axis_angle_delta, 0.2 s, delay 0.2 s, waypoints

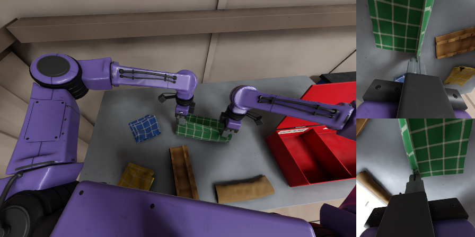R 416 -160 81, -16 2 -99, 98 -8 -16, 2. L 440 40 103, -14 2 -99, -99 8 14, 2. Base. Head 9 56. Camera 120 11 601, 55 8 -83, 15 -99 0

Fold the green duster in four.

right position: 3.4 -0.6 -1.8; rotation: 0.10 1.00 0.00 9.9; gripper: 0.2
left position: 4.4 -0.6 -2.3; rotation: 0.07 1.00 -0.01 8.0; gripper: 0.3
base: 0.0 0.0 -0.1
head: 0.0 -0.1
